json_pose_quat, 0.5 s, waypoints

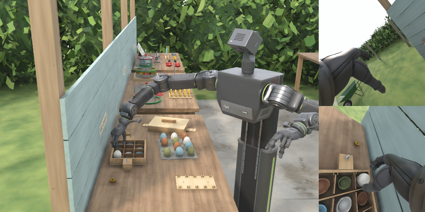R 567 -415 105, 0 0 -100, 98 21 0, 51, tips 12 7 105, 20 71 105, 5 71 106, -8 35 50, -18 34 46. L 420 399 322, 57 -5 -82, -81 7 -58, 81, tips 13 11 103, 20 -89 104, 5 -90 105, -8 -34 56, -18 -32 50. Base. Camera 1494 976 882, -62 -72 -32, -76 65 0
{"right": {"position": [0.567, -0.415, 0.105], "rotation": [0.003, 0.628, 0.779, -0.001], "gripper": 0.051, "thumb": [0.012, 0.007, 0.105], "index": [0.020, 0.071, 0.105], "middle": [0.005, 0.071, 0.106], "ring": [-0.008, 0.035, 0.050], "little": [-0.018, 0.034, 0.046]}, "left": {"position": [0.420, 0.399, 0.322], "rotation": [0.203, -0.643, 0.704, -0.223], "gripper": 0.081, "thumb": [0.013, 0.011, 0.103], "index": [0.020, -0.089, 0.104], "middle": [0.005, -0.090, 0.105], "ring": [-0.008, -0.034, 0.056], "little": [-0.018, -0.032, 0.050]}, "base": [0.000, 0.000, 0.000]}

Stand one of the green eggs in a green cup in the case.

{"right": {"position": [0.500, -0.355, 0.115], "rotation": [0.000, 0.361, 0.932, 0.003], "gripper": 0.052, "index": [0.020, 0.072, 0.105], "middle": [0.005, 0.072, 0.106], "ring": [-0.008, 0.034, 0.055], "little": [-0.018, 0.033, 0.049]}, "left": {"thumb": [0.013, 0.010, 0.103], "middle": [0.006, -0.090, 0.105], "little": [-0.017, -0.032, 0.051]}}
